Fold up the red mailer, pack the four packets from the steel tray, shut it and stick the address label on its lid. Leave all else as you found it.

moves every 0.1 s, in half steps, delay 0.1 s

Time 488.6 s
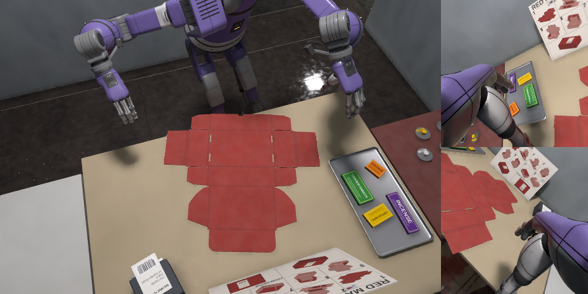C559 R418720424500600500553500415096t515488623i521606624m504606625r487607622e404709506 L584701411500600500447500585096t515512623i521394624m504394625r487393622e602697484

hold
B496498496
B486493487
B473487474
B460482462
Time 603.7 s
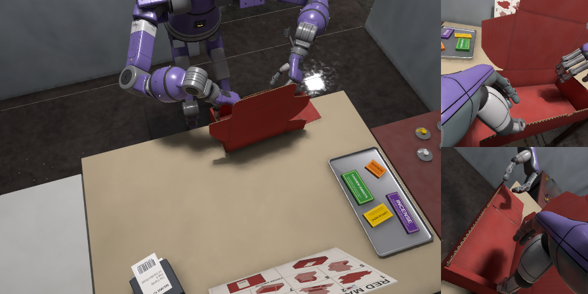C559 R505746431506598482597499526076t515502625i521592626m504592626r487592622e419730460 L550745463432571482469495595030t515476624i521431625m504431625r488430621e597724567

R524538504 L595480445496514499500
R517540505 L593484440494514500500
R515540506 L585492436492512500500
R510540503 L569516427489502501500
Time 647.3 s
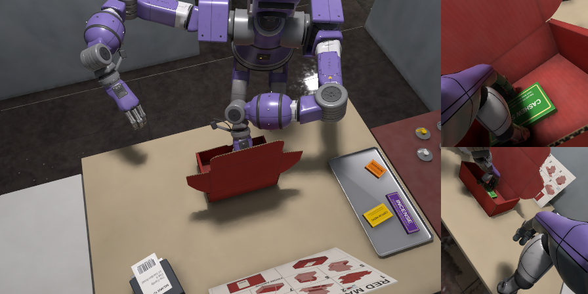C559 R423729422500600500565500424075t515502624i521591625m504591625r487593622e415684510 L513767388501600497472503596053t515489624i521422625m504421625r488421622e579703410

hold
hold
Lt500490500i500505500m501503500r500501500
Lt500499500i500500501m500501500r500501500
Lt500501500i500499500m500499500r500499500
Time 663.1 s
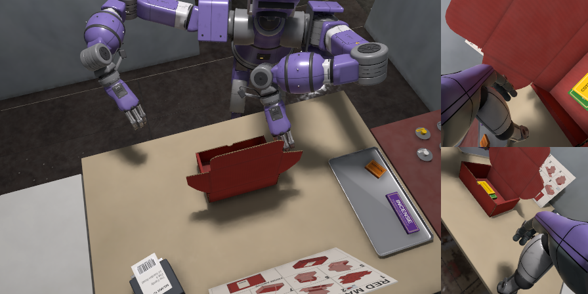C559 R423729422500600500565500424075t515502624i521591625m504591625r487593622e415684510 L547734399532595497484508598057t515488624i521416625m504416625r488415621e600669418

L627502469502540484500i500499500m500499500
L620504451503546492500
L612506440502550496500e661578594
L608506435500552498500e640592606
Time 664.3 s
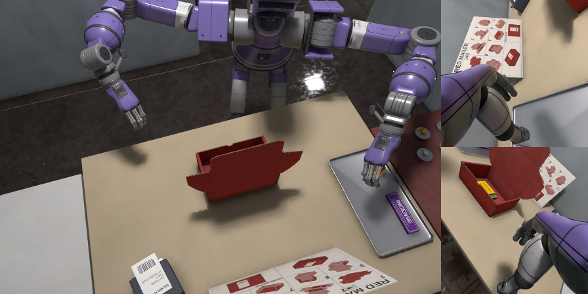C559 R423729422500600500565500424075t515502624i521591625m504591625r487593622e415684510 L618737366525590464576505565060t515491625i521415625m504416625r488415621e660696463

L588508441500542500500
L581512445500540500500
L571526452498536498500
L549560467498524498500
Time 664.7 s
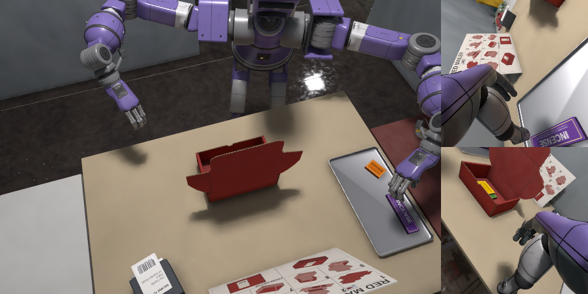C559 R423729422500600500565500424075t515502624i521591625m504591625r487593622e415684510 L637738353513590459592505539060t515491625i521415625m504416625r488415621e656696453

L528578483498514498500
L513552493
L506518497
hold
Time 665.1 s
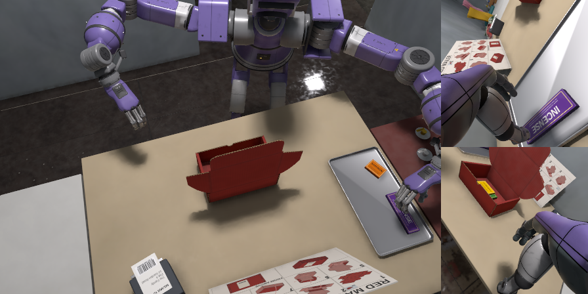C559 R423729421500600500565500424075t515502624i521591625m504591625r487593622e415684510 L644750349507590457596505527060t515491625i521415625m504416625r488415621e651701444

hold
L500528500
L500556500
L500568500
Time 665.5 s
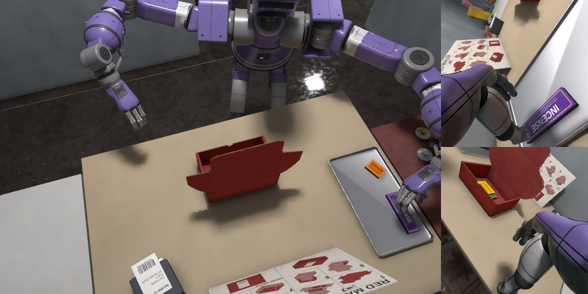C559 R423729422500600500565500424075t515502624i521591625m504591625r487593622e415684510 L644752349508590456596505528060t515491625i521415625m504416625r488415621e651701444

L500558500e495520490
L500550500e493514493
L500540500500500500500e493516493
L500526500
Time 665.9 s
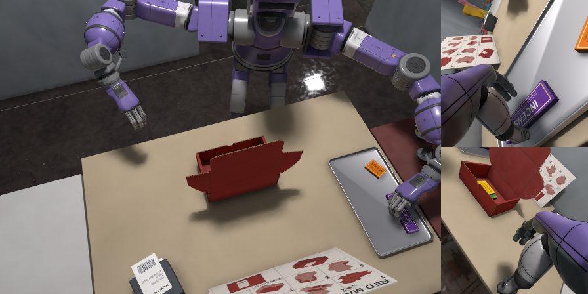C559 R423729422500600500565500424075t515502624i521591625m504591625r487593622e415684510 L644765349508590456596505528060t515491625i521415625m504416625r488415621e649706443

hold
Lt502498500i500503500m500503500r500503500
Lt502495500i500505500m500505500r500505500
hold
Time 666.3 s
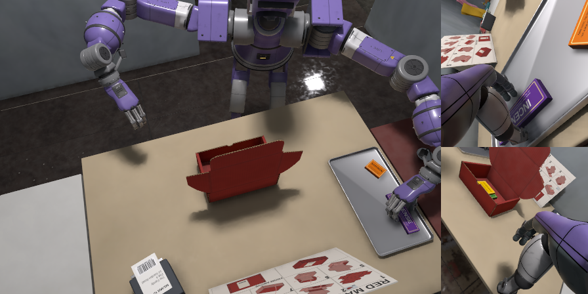C559 R423729422500600500565500424075t515502624i521591625m504591625r487593622e415684510 L643767349508590456596505528060t513491624i521416625m504416625r488415621e649707442

Lt502495500i500505500m500505500r500505500
Lt502495500i500505500m500505500r500505500
Li500505500m500505500r500505500
Lt502495500i500505500m500505500r499505500
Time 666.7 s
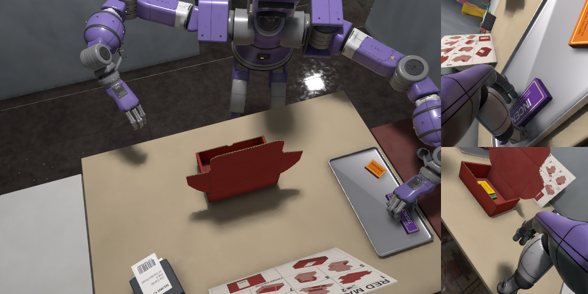C559 R423729422500600500565500424075t515502624i521591625m504591625r487593622e415684510 L644767349508590456596505528052t513488624i521420625m504423625r488422621e649707442

Lt502495500i500505500m500505500r499505500
Lt502495500i501505500m500505500r500505500
Lt502495500i501505500m500505500r500505500
Lt502495500i501505500m500505500r500505500
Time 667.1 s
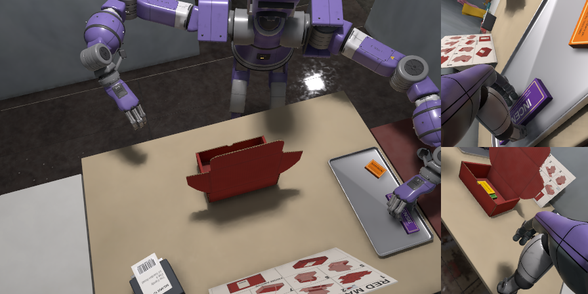C559 R423729422500600500565500424075t515502624i521591625m504591625r487593622e415684510 L643767349508590456596505528044t513485624i520423626m504429625r487428621e649707442

Lt502495500i500506500m500505500r500505500
Lt502500500m500499500r500505500
Li500506500m500499500r500505500
Li501506500r500505500
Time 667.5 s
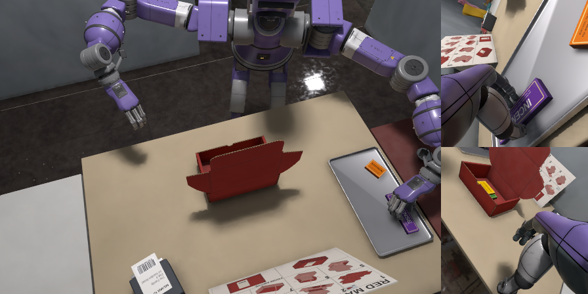C559 R423729422500600500565500424075t515502624i521591625m504591625r487593622e415684510 L643767348507590456596506528039t513484624i520426626m504432626r487434621e649707442

Li501507500r500505500
Li501508499r500505500
Li500509499r500505500
Li500508499r500505500
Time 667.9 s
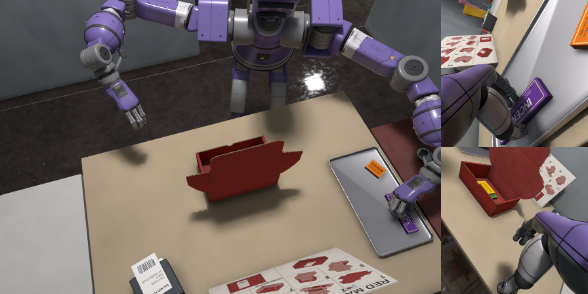C559 R423729422500600500565500424075t515502624i521591625m504591625r487593622e415684510 L643767348507589456596506528039t514484624i521429626m504431626r487441622e649707442

Lt501495500i500503499m500501499r500495500
Lt501488499i500506498m500503499
Lt502481497i500510497m500505498
Lt502481497i500512497
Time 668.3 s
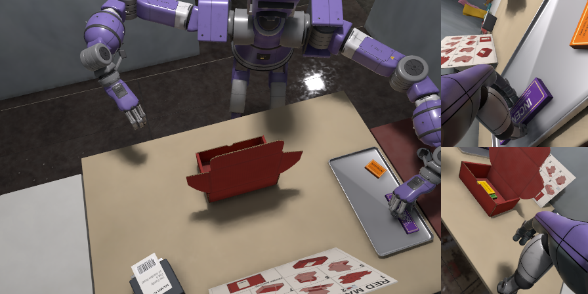C559 R423729422500600500565500424075t515502624i521591625m504591625r487593622e415684510 L643767349507590456596506528036t514483624i520431626m504432625r487439622e649707442

Li500513497m500506499r500501500
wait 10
L502504502
L502488502
L502470500
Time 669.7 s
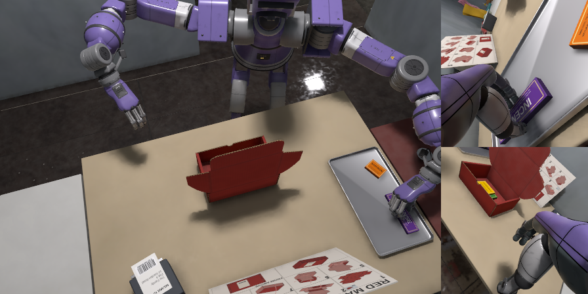C559 R423729422500600500565500424075t515502624i521591625m504591625r487593622e415684510 L643767349507590456596506528034t514481624i520432626m504433625r487439622e649707442

L502448500t502485497i500511497m500504499
L500438500t502487498i500510498m500503499
L500428500
L500426500
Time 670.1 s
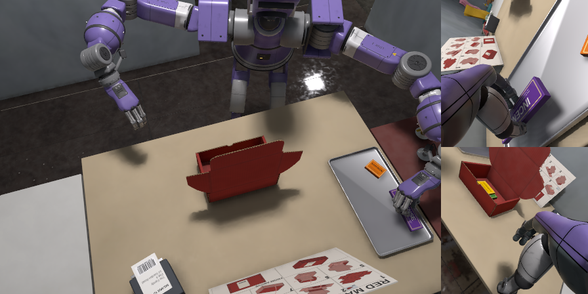C559 R423729422500600500565500424075t515502624i521591625m504591625r487593622e415684510 L644758349508590456596505528033t514481624i521432626m504434625r487439622e650704444

L500452500
L498478500
hold
L500500500
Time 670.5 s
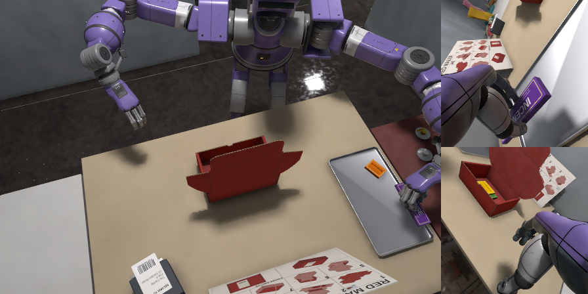C559 R423729422500600500565500424075t515502624i521591625m504591625r487593622e415684510 L644748349508590457596505528034t515481624i521431626m504434625r487439622e651700445

L496500502500498500500
L474496517500486500500
L449492533500474500500
Re500500498 L432488545500468500500t501485497i499511497e537484569
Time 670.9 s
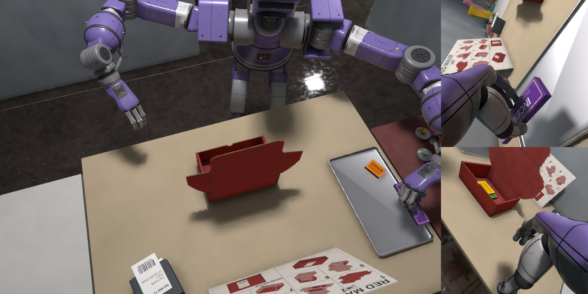C559 R423729421500600500565500424075t515502624i521591625m504591625r487593622e415684510 L642748350510590457595505531034t515481624i521431626m504434625r487439622e653700447

L423486550498464500500t502484497i499512497m500504499e531488563
L415486553498462502500t502482496i499513496e523494552
L409486556500460504500
L405484558500458504500m501504498
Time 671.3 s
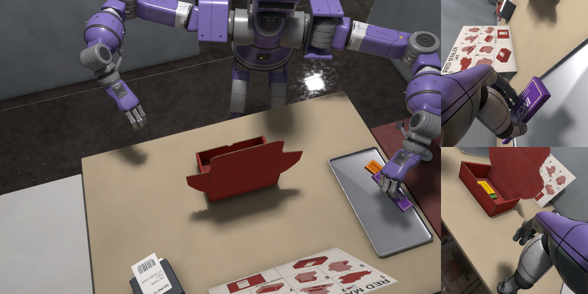C559 R423729422500600500565500424075t515502624i521591625m504591625r487593622e415684510 L627745360521589460584505554033t515481624i521431626m504434625r487439622e659698461

L405484558500456502500
L402482560498454500500
L396480563498450500500e474474446
L394478565498448502500e455460418
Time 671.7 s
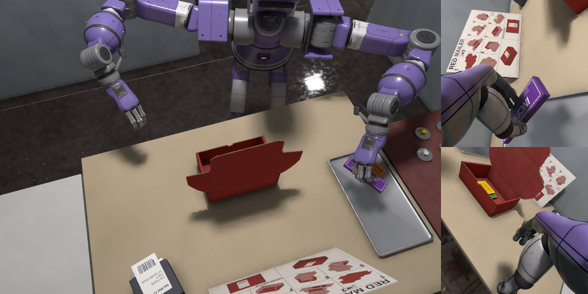C559 R423729422500600500565500424075t515502624i521591625m504591625r487593622e415684510 L607742373531589468563506577033t515481624i521431626m504433625r487439622e659697460

L390478568498446502500
L392482567500446502500
L388482568500446500500
L388484562502448500500e347442379
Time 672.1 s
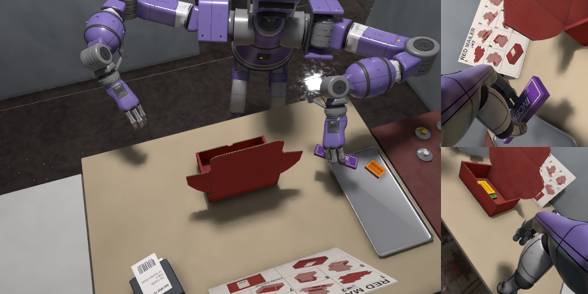C559 R423729422500600500565500424075t515502624i521591625m504591625r487593622e415684510 L585737387540590480530508595033t515481624i521431626m504433625r487439622e646688440

L383484558502450500500e317422402
L380488541502456498500e309406437
L374494523502462498500e308410470
L371502497500470500500e323448484
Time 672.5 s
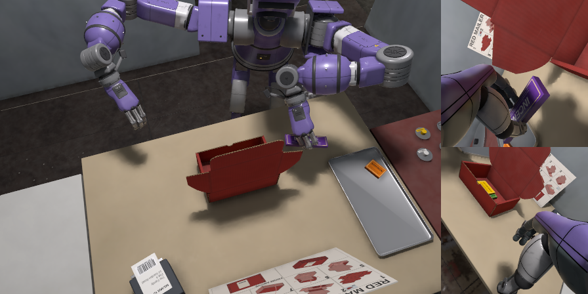C559 R423729422500600500565500424075t515502624i521591625m504591625r487593622e415684510 L562734398544590494497509600033t515481624i521431626m504433625r487439622e613674420

L373506479500480502500e352494489
L378510466500486502500e370522491
L377514462500490502500e379546492
L381522460500492502500e391574491
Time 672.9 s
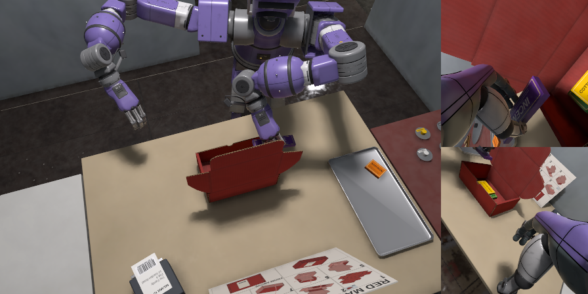C559 R423729422500600500565500424075t515502624i521591625m504591625r487593622e415684510 L536735395545589502479509597033t515481624i521431626m504433625r487439622e580669417

L392534463500492502500e403602492
L427556473500494500500e429604493
L462578486e461592496
L487586493498500500500e485588493
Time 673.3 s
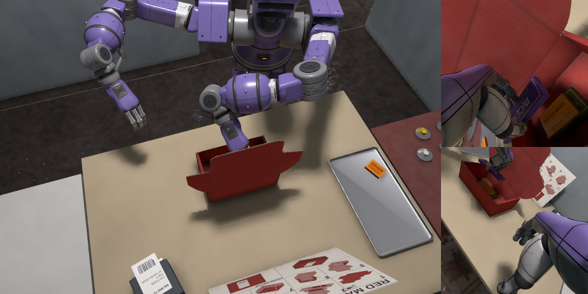C559 R423729422500600500565500424075t515502624i521591625m504591625r487593622e415685510 L514742388545589505473508596033t515481624i521431626m504433625r487439622e560687416

L498580496e497578494
L500566498t501485497i500512497m500504499e502562498
L502546498t500488498i500510498m500503499e502544500
L502526500e500528500
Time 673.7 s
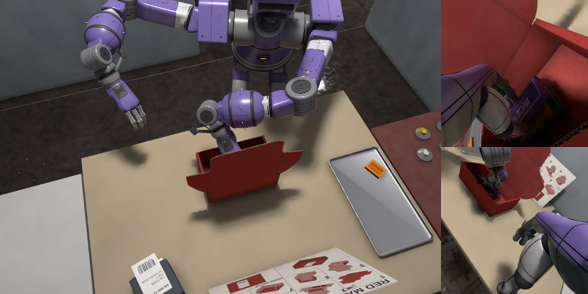C559 R423729422500600500565500424075t515502624i521591625m504591625r487593622e415684510 L512758387545589505473509596033t515481624i521432626m504433625r487439622e558702415

hold
Lt501486498
Lt502484497i499511497
Lt501487498i499509498
Lt500495499i500504499m500501500
Lt500501500i500499500m500499500
Lt500501500i500499500r500498500
Lt500502500i500498500m500498500r500497500
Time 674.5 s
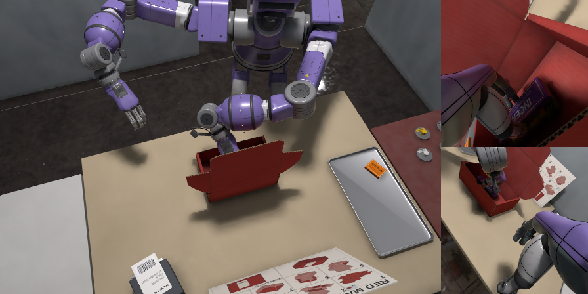C559 R423729422500600500565500424075t515502624i521591625m504591625r487593622e415684510 L512761387545589504473509596036t514482624i521430626m504433624r487439622e558705416

Lt500502500i500498500m500497501r500497500
Lt500505500i500494500m500492501r500494500
Lt501508500i500488499m500486501r500484500
Lt501505500i500490499m500487500r500485500
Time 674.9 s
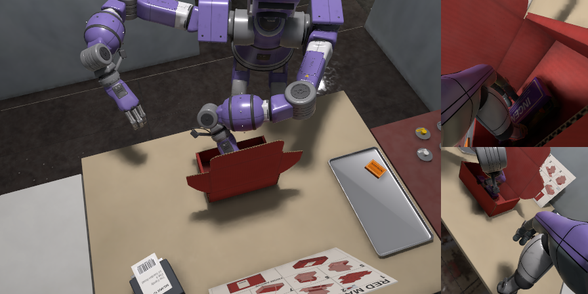C559 R423729422500600500565500424075t515502624i521591625m504591625r487593622e415684510 L512761387545589504473509596045t514486624i521426626m504427625r487433622e558706415

Lt501501500m500493500r500488500
Li500499500
hold
hold
hold
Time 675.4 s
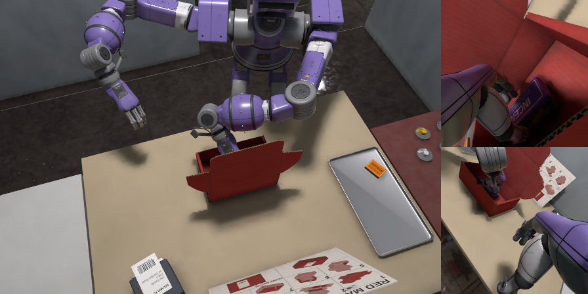C559 R423729422500600500565500424075t515502624i521591625m504591625r487593622e415684510 L512761387545589504473509596056t515489624i521418625m504418625r487418622e558706415

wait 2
L500498500
L500476500
L500450502e500460498
L499420506e500422502
L501402514500502502500t500502500i500498500m500498500r500497500e506408503
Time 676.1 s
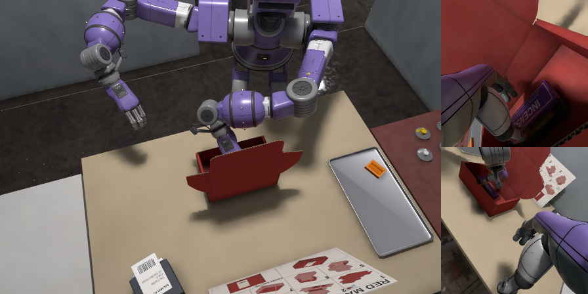C559 R423729422500600500565500424075t515502624i521591625m504591625r487593622e415685510 L512755388544589504473509596056t515489624i521418625m504418625r487418622e558702415

Re500500500 L524398522503512510500t500505500i500495500m500496500r500494500e552412493
L553412529504524518500r500495500e605426483
L578432530505536526500t500503500e643440483
L586454531507540527500e660466491
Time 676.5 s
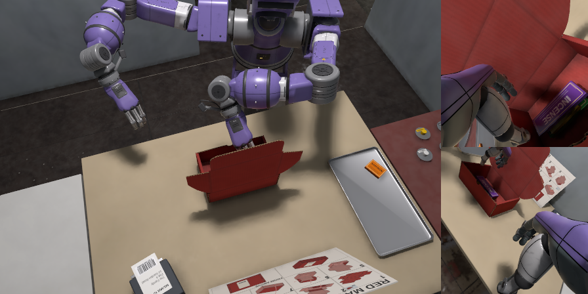C559 R423729422500600500565500424075t515502624i521591625m504591625r487593622e415684510 L519735392537593500484506598064t515493624i521414625m504414625r487413622e569684414

L592464533509542529500e673488504
L591466529509540527500e673506520
L601470526507542527500e687518543
L609474521507542527500
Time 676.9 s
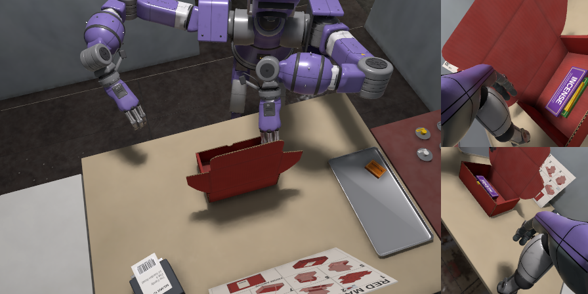C559 R423729422500600500565500424075t515502624i521591625m504591625r487593622e415684510 L536728399517599497513501599065t515493624i521413625m504414625r487413622e603680415

L624484513508542523500
L631498503508538515500
L634510490505532510500
L635518482502526504500
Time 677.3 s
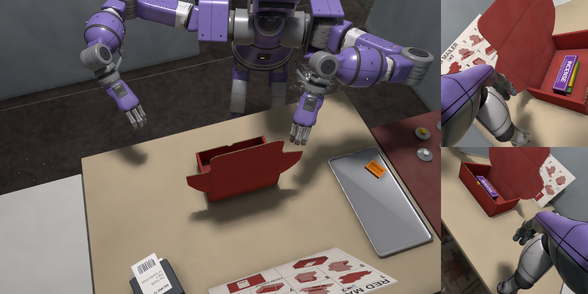C559 R423729422500600500565500424075t515502624i521591625m504591625r487593622e415684510 L561725401501600498541501591065t515493624i521413625m504414625r487413622e641689433

L634524476502524502500
L628524477500522500500
L630526476500522498500
L632526476500522498500
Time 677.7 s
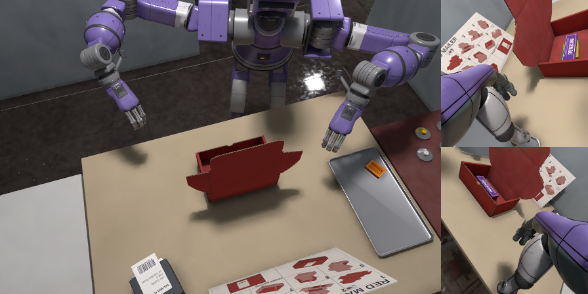C559 R423729422500600500565500424075t515502624i521591625m504591625r487593622e415684510 L588730397499600499556501583065t515493624i521413625m504414625r487413622e659698460

L632526474502522498500
L628526475502522498500
L628532475500524498500
L618540478500522500500
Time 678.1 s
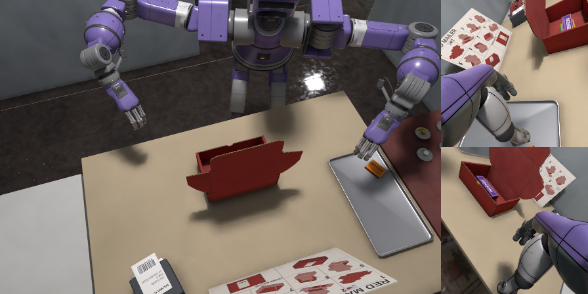C559 R423729422500600500565500424075t515502624i521591625m504591625r487593622e415684510 L615735392500600500568500573065t515493624i521413625m504414625r487413622e663700473

L585564485500514498500
L547586491500508498500
L516566498
L504528500
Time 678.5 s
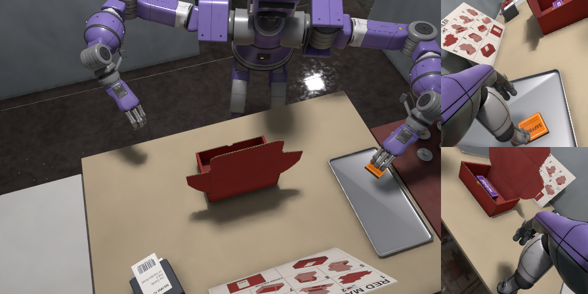C559 R423729422500600500565500424075t515502624i521591625m504591625r487593622e415684510 L631749389499600500575500567065t515493624i521413625m504414625r487413622e663701475

hold
hold
L500500500
L500504500
L500526500
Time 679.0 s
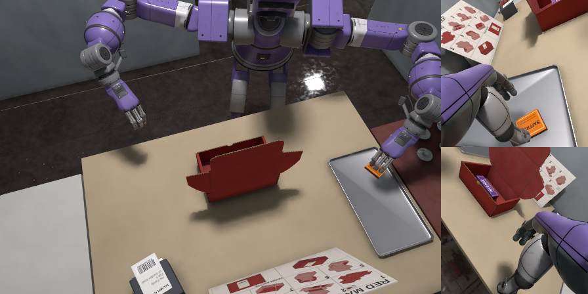C559 R423729422500600500565500424075t515502624i521591625m504591625r487593622e415684510 L631751389500600500575500566065t515493624i521413625m504414625r487413622e663701475

L500552500
L500564500
L500562500
L500552500
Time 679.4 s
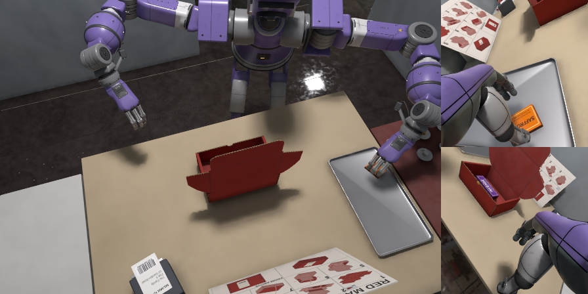C559 R423729422500600500565500424075t515502624i521591625m504591625r487593622e415684510 L631759389500600500575500566065t515493624i521413625m504414625r487413622e663702475

L500542500
L500526500
hold
Lm500499501
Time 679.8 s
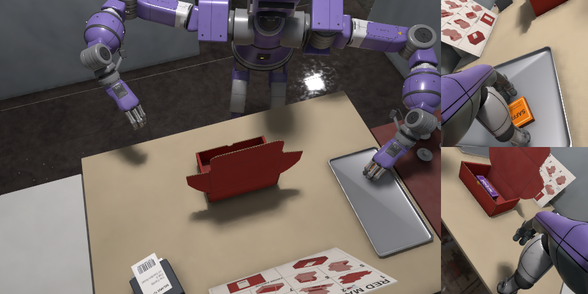C559 R423729422500600500565500424075t515502624i521591625m504591625r487593622e415684510 L631768389500600500575500566065t515494624i521414625m504414625r487413622e663703473

Lt500497500i500502500m500502501r500502500
Lt500494500i500505500m500505500r500505500
Lm500505500
Lt500495500i500505500m500505500r500505500
Lt500495500i500505500m500505500r500505500
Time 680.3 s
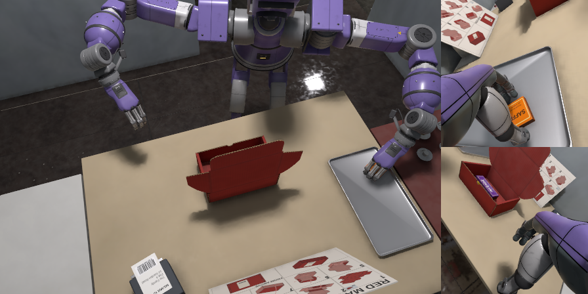C559 R423729422500600500565500424075t515502624i521591625m504591625r487593622e415684510 L631767389500600500575500566058t515491624i521418625m504418625r487417622e663703473

Lt500495500i500505500r500505500
Lt500495500i500505500m500505500r500505500
Lt500495500i500505500m500505500r500505500
Lt500495500i500505500r500505500
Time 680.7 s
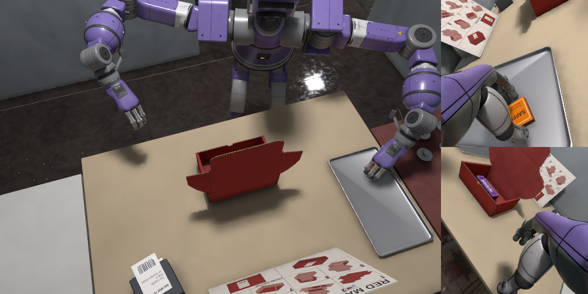C559 R423729422500600500565500424075t515502624i521591625m504591625r487593622e415684510 L631767389500600500575500567050t515487624i521421625m504423625r487423622e663703473

Lt500495500i500505500m500504500r500505500
Lt500495500i500505500m500504500r500505500
Lt500499500i500505500m500504500r500505500
Li500505500m500499500r501500500
